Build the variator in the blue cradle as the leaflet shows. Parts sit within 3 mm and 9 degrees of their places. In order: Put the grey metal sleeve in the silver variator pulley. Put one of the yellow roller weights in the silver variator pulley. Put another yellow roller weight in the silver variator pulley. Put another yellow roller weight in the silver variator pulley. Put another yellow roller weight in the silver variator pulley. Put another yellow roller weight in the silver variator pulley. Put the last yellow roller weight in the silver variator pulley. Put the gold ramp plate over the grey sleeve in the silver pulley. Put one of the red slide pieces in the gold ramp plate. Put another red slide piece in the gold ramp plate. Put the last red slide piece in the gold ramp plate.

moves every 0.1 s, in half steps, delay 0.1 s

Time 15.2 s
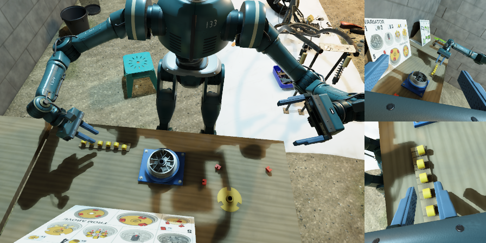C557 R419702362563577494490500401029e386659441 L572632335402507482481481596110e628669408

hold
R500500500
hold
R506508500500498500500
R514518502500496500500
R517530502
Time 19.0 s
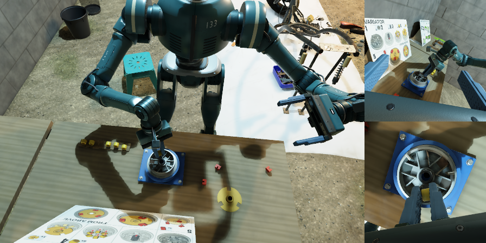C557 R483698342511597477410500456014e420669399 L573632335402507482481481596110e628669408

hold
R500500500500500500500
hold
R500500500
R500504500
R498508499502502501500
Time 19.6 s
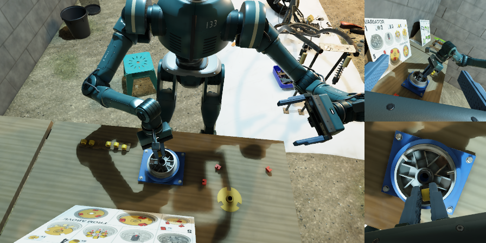C557 R483699342511597477410500457014e420670399 L572632335402507482481481596110e628670408

R498510499
R500510500
R500510500
R499508502
R499508502
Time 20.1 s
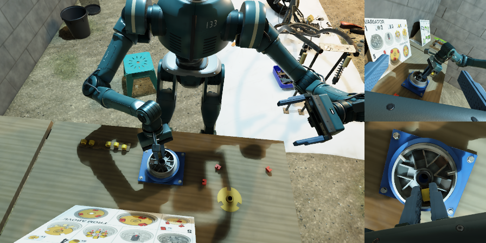C557 R482701342510597477409499458014e420670399 L572632335402507482481481596110e628670408

R500508500
hold
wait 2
R500500500
R500500500500500500514
R500500500500500500504
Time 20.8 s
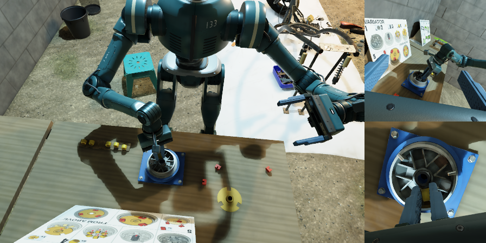C557 R482703342510597477409499458014e420671399 L572632335402507482481481596110e628670408

R500498500
R500486500498498499500
R496472502498496499500
R478466507495486496500
R460468513491476495500
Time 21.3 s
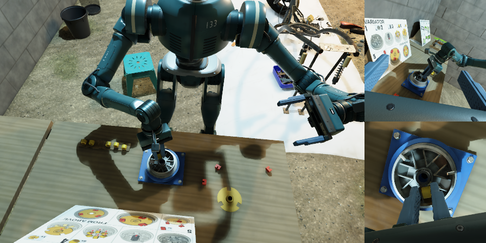C557 R482699342511597477411500455018e417669400 L573632335402507482481481596110e628670408

R440478520490470494500
R431490525490468494500
R428496525488468492500
R425498525489468491500
R425498525492468491500
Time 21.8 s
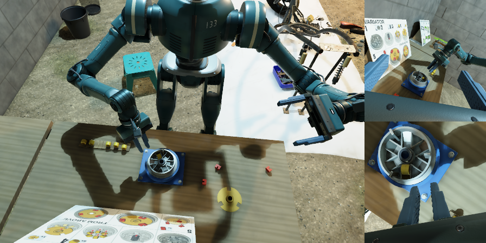C557 R464695348525593472427500432018e398666417 L573632335402507482481481596110e628670408

R425498525492468491500
R425500525492468491500
R424500524492468491500
R424502524494468489500
R424504524494468489500
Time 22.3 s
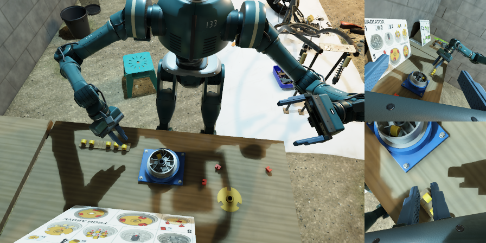C557 R444694355542588476451500413018e386658436 L573632335402507482481481596110e628670408

R432512523494468489500
R440520520495468488500
R458528514496468486500
R474530509496468489500
R488526505498474493500
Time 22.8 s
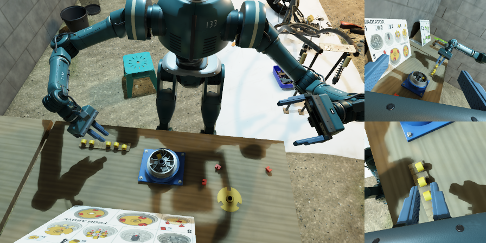C557 R428699361559580488479501402018e385658441 L572632335402507482481481596110e628670408

R496518502500482494500
R502510501
hold
R500500500500500500500
hold
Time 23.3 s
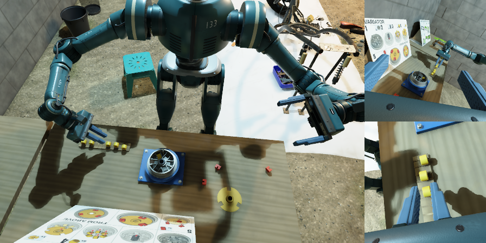C557 R427703361563578494490501400018e386660439 L572632335402507482481481596110e628670408

R500500500
R500502500500500500510
R504506501500498500500
R511514502
R513522501499498502500
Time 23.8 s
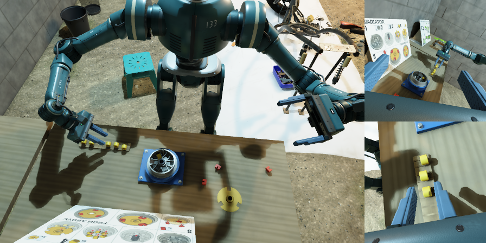C557 R428704361563577495491501400028e386660439 L572632335402507482481481596110e628670408

R511526499
R506524500
R502520501
R500512500
hold
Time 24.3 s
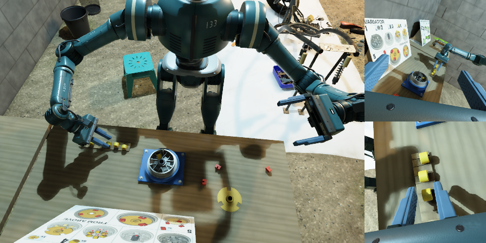C557 R430710361563578495492500400028e387662439 L572632335402507482481481596110e628670408

hold
hold
R499500502500500500481
hold
R500500500
hold
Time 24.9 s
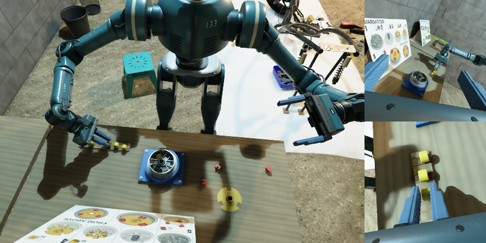C557 R430710362563578495492500400014e387662439 L572632335402507482481481596110e628670408

hold
hold
R500492500500498500495
R502478501500494503500
R508460497500484506500
R519440493501474511500
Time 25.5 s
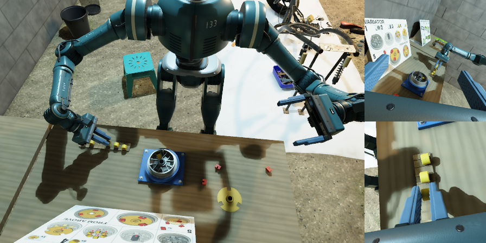C557 R430705361561579498497500400014e387662437 L572632335402507482481481596110e628670408

R539434483501468514500
R559440472498464514500
R574456464498464514500
R581472459498466514500
R586484456497466513500
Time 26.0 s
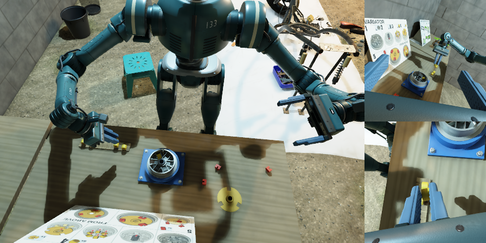C557 R447691353548587515530501404014e398661414 L572632335402507482481481596110e628670408

R588494454494466513500e565480413
R588500454494464513500e567468420
R586500453492464512500e571460424
R585504455492466512500
R583508456491466511500
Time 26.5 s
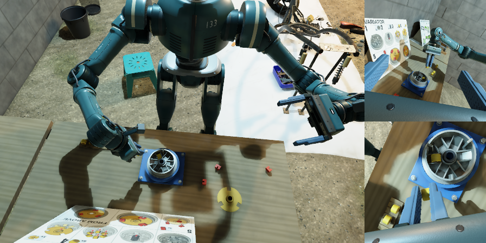C557 R470690341530592524560502420014e418653392 L572632335402507482481481596110e628669408

R570518463489466509500
R549530474488466511500
R527534487489470509500
R510528495492476506500
R500518500495486503500
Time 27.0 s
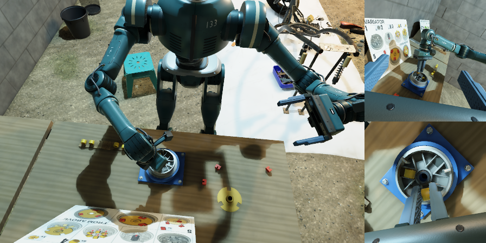C557 R482697334515596523580502440014e433652385 L573632335402507482481481596110e628669408

R500508500
R500502500
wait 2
R499502502
R499506502500498500500
R499510502
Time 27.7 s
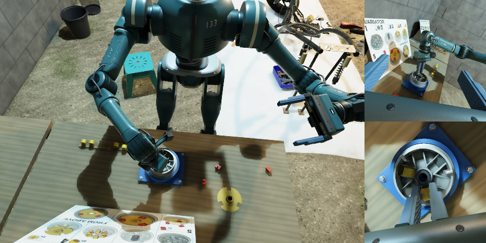C557 R481699335514597522582501442014e432652385 L572632335402507482481481596110e628669408

R499510502
R499510502
R500510500
R500510500
R500512500
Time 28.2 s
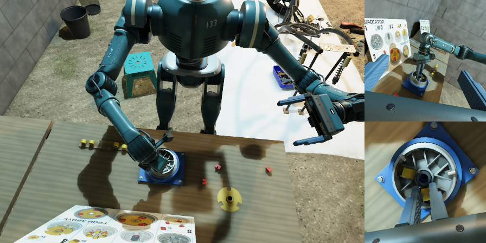C557 R481701335514597522582501443014e432654386 L573632335402507482481481596110e628669408

R500508500
hold
hold
hold
R500500500501500498514
R500500500501500498504
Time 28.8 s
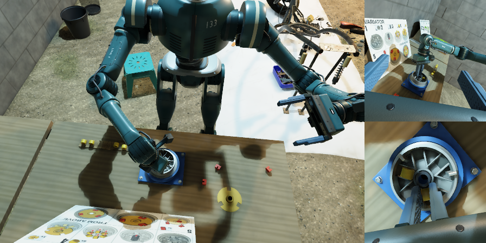C557 R481703335514597522582501443014e432654386 L572632335402507482481481596110e628669408

R499492502
R499478502500502500500
R489468506503510500500
R471466515507520495500
R452472525507528492500
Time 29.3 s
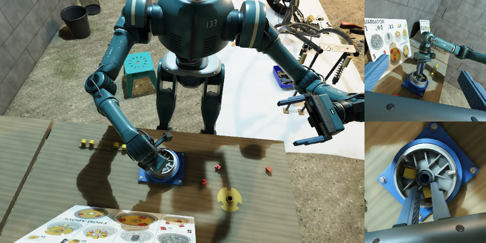C557 R480698336516596523579502439018e428652387 L573632335402507482481481596110e628669408

R437484533508532491500
R432494536509534489500
R430498537509532489500
R430498537508532491500
R429498536506532490500
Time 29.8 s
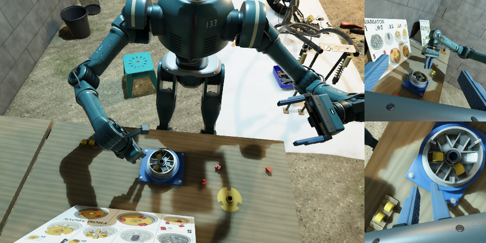C557 R462694345531592522557501418018e408656400 L573632335402507482481481596110e628669408

R429500536506532490500
R430500534506532490500
R430502534505532488500
R430508534503532487500
R434518533503534487500
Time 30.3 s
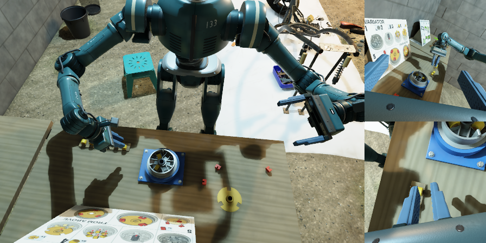C557 R443695355546588514529500404018e392656420 L573632335402507482481481596110e628669408

R441530528502534489500
R456536520502532489500
R472536510501532487500
R486532504499528489500
R494524500499520492500
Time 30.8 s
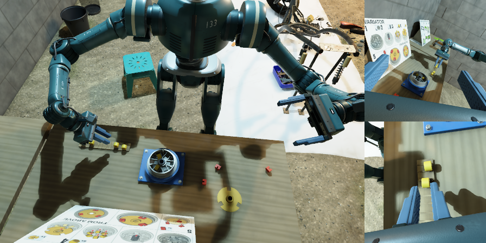C557 R431703361558581499498500400018e385655436 L572632335402507482481481596110e628669408

R497516500501512496500
hold
R500502500500502500500
hold
hold
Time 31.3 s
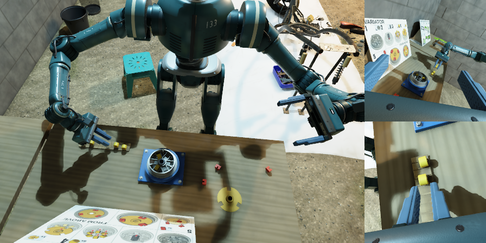C557 R431706361560580494490500400018e385655438 L572632335402507482481481596110e628669408

R506506500500498500510
R511512502
R514520502499498502500
R511526502499498502500
R507526501
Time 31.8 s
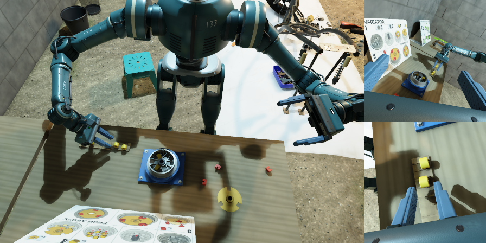C557 R433709361560580495492500400028e386657437 L572632335402507482481481596110e628669408

R503520500
R500512500
hold
hold
hold
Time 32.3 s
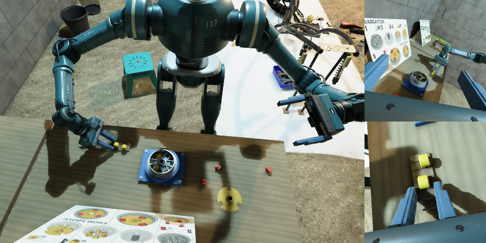C557 R434713361560580495492500400028e386658437 L572632335402507482481481596110e628669408

R498498499500500500481
hold
R500500500
hold
hold
R500500500500500500495
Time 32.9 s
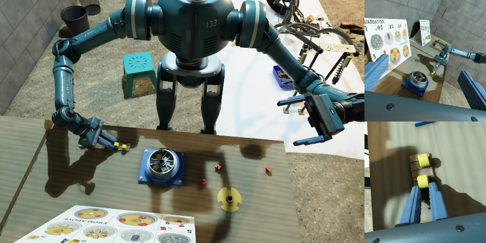C557 R433713361560580495492500400014e386658437 L572632335402507482481481596110e628669408

R500492500500500503500
R503478500500500506500
R510458498501500511500
R518434495503500521500
R535424488503500527500
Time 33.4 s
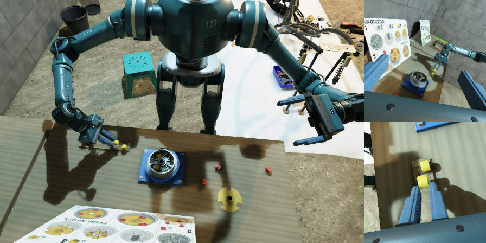C557 R435704360552585496492500400014e386655435 L572632335402507482481481596110e628669408

R557432478503500527500
R573448471503500527500
R583464466503500527500
R588480466503500527500
R590492464503500527500
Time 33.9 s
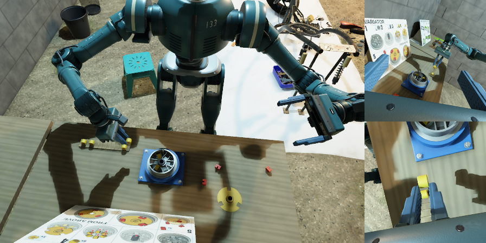C557 R455691352528596498492501400014e396655413 L572632335402507482481481596110e628669408

R591498463503500527500
R592502461502500525500
R591504463500500527500
R590506464502500528500
R581514468503500527500e601468439
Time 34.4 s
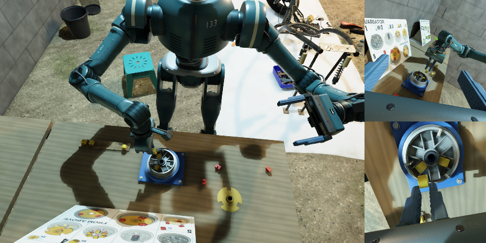C557 R479691342502600501491501400014e422652390 L572632335402507482481481596110e628669408

R562526475502500525500e586470456
R536530483500500524500
R514528493501500520500
R504520498501500511500
R500510500
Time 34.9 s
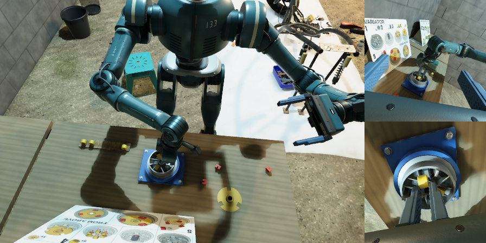C557 R488698338482598502491501400014e438648382 L572632335402507482481481596110e628669408

hold
R499500502500500500500
R500500500
R501502498
R500506497500500503500
R498508499
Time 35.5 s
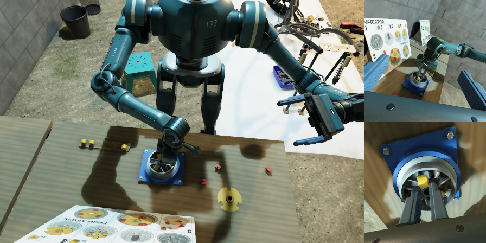C557 R489699338481598502491501400014e439649382 L572632335402507482481481596110e628669408

R498510499
R498510499
R500510500
R500508500
R500508500
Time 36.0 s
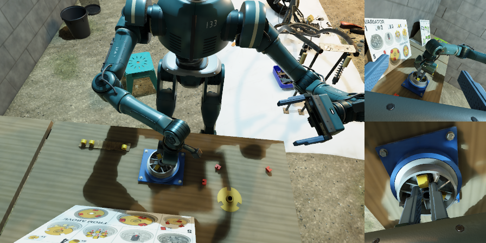C557 R488701338480598502491501400014e439650382 L572632335402507482481481596110e628669408

R500506500
hold
hold
hold
R500500500500500500514
R500500500500500500504
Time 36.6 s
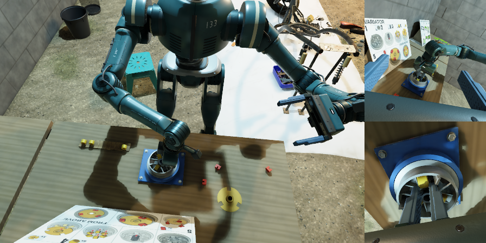C557 R488702338480598502491501400015e439650383 L572632335402507482481481596110e628669408

R500492500
R497478500500500497500
R483468507499500489500
R460470518498498477500
R439478527498498469500
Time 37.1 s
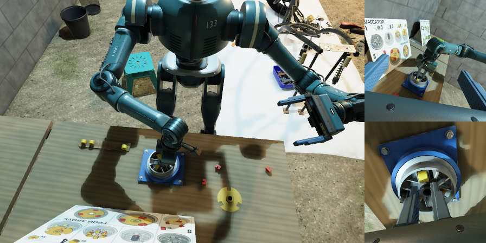C557 R486697339486599502492501400018e431649385 L573632335402507482481481596110e628669408

R426488533496500465500
R420494537496500465500
R417496537498498466500
R419498535499498465500
R419498535498498463500
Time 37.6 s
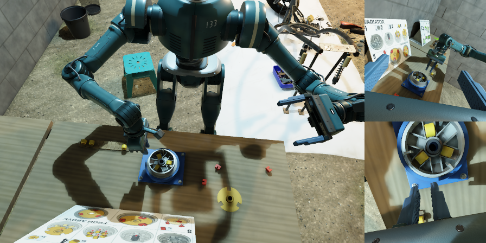C557 R465695348519598499493500400018e401653406 L573632335402507482481481596110e628669408

R420504534496498465500
R424512532498498466500
R437520527499500465500
R456528517499500465500
R474530509499498470500
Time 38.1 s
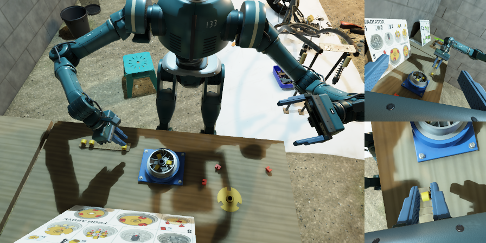C557 R446698357551586497494500400018e388654429 L572632335402507482481481596110e628669408

R489524504498498477500
R497514500499500486500
R500506500
hold
hold
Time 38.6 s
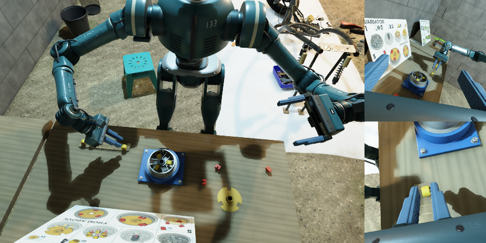C557 R444702357563577497495500400018e387656432 L572632335402507482481481596110e628669408

hold
hold
R500500503
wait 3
R506506500500498500510
R511514502
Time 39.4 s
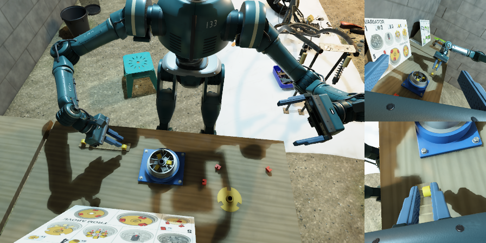C557 R444702358563577497495500400018e387656432 L572632335402507482481481596110e628669408

R513522503500498500500
R510526501
R506524500
R503520500
R500512500
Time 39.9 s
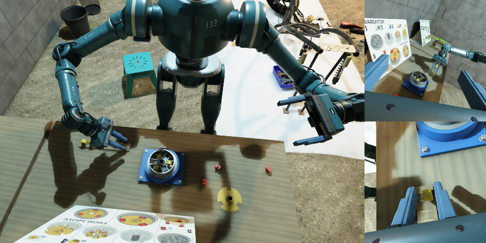C557 R446708358563577498496500400028e388659431 L572632335402507482481481596110e628669408

hold
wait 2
R500500500
R500500500500498500481
hold
hold
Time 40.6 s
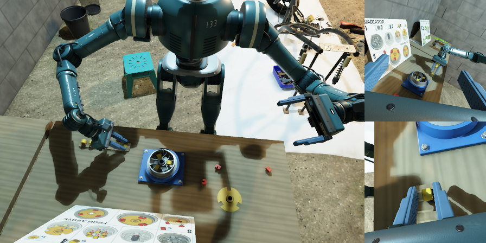C557 R446709358563577498497500400016e388659431 L572632335402507482481481596110e628669408

hold
hold
hold
R500492500500500503495
R502478501500502506500
R507456498501502508500
